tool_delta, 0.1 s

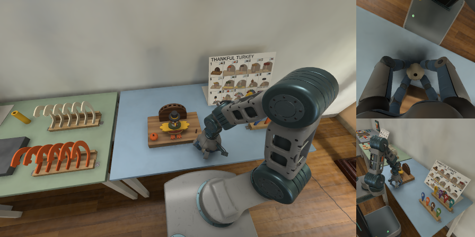R 146 720 320, 0 100 0, -98 0 22, 40, tips 0 -30 157, 28 0 158, 0 29 158, -28 0 158. Base. Head -7 54. Camera 742, 0 81 59, 100 0 0

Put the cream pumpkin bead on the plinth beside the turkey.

R500500500500500500483t500509496i483500493m500484493r517500493 B500500500
